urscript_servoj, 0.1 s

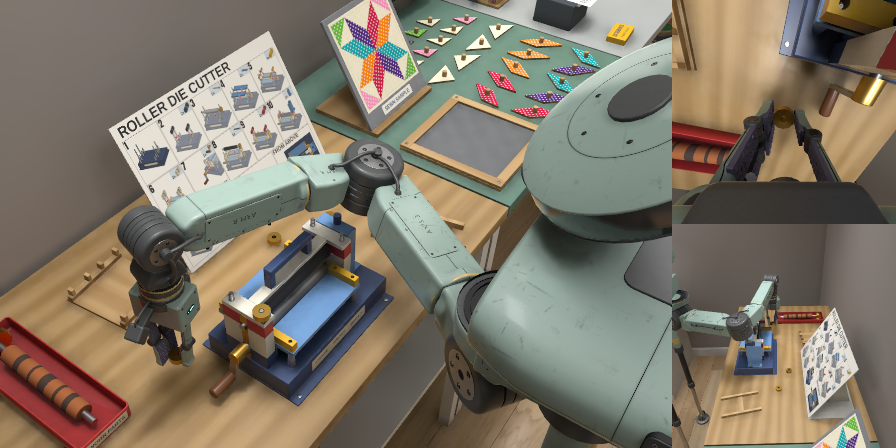R joints 33 96 -79 107 -81 98 -28, 671 166 78, 0 0 -100, -97 -22 0, 25. Torso joints 603. Base. Camera 59 607 1022, 42 -60 -68, -81 -58 1
servoj([0.5830, 1.6777, -1.3841, 1.8670, -1.4139, 1.7156, -0.4896])
rq_move(201)
set_torso([0.603])
set_base([0.000, 0.000, 0.0000])

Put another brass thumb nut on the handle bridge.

servoj([0.6095, 1.7700, -1.3492, 1.8560, -1.3156, 1.7218, -0.9898])
rq_move(210)
set_base([0.000, 0.000, -0.0001])
